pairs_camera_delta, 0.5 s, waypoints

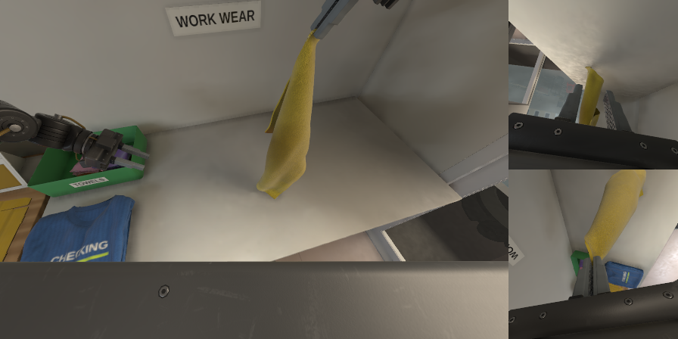R 115 -245 291, -43 28 86, 40 91 -9, 3. L -361 -27 546, 79 34 51, 0 -83 56, 34. Base. Head 0 56. Camera 669, 0 -56 -83

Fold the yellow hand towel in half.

R: position x=+0 y=+0 z=+0 grip=+2 | L: position x=+0 y=+0 z=+0 | base forward=+0 left=+0 turn_left=+0.1
